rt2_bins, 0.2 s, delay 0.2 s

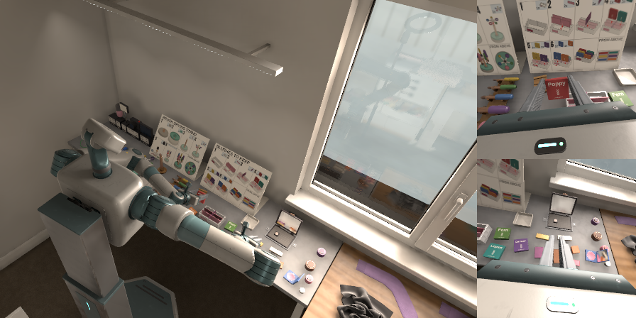R 437 -535 186, 74 -19 -65, -17 -98 8, 13. L 586 -106 133, 83 -8 -55, -5 -100 6, 57. Base. Camera -531 -797 1560, 69 30 -65, 47 -88 9

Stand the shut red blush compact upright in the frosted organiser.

0 128 128 128 128 128 128 230 124 112 123 129 89 127 160 128 128 128
